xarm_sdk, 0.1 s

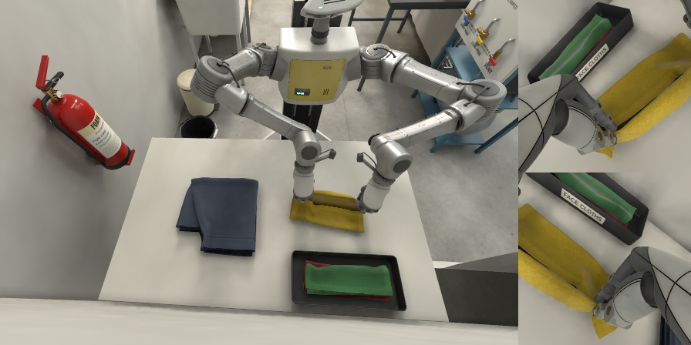R 602 -47 77, -25 4 -97, 97 -6 -25, 0, tips 17 39 134, 22 55 136, 6 54 135, -11 51 131. L 631 151 77, -25 3 -97, -93 26 25, 0, tips 16 -38 135, 25 -54 136, 6 -55 136, -11 -52 131. Base. Camera 984 -165 919, -48 -6 -87, -5 100 -4
right.set_servo_cartesian([601.7, -46.9, 76.9, -165.5, -1.3, 86.1])
right.set_gripper_position(0)
right.move_thumb(16.6, 38.7, 134.5)
right.move_index(21.5, 55.3, 135.9)
right.move_middle(6.1, 53.5, 134.5)
right.move_ring(-11.2, 50.9, 131.5)
left.set_servo_cartesian([630.6, 151.1, 76.6, 165.5, -2.0, -105.2])
left.set_gripper_position(0)
left.move_thumb(16.4, -38.4, 135.4)
left.move_index(24.9, -53.8, 135.6)
left.move_middle(6.2, -54.6, 135.7)
left.move_ring(-11.5, -51.7, 131.3)
base.move(0.0, 0.0, 0.0)

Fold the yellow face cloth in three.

right.set_servo_cartesian([621.5, -50.1, 74.1, -159.9, -1.7, 86.0])
right.move_thumb(19.3, 63.1, 124.9)
right.move_index(21.5, 38.3, 128.9)
right.move_middle(5.5, 48.9, 132.1)
left.set_servo_cartesian([650.9, 148.3, 74.5, 159.8, -2.4, -104.9])
left.move_thumb(20.3, -66.3, 124.3)
left.move_index(21.3, -39.6, 129.8)
left.move_middle(5.8, -47.6, 132.1)
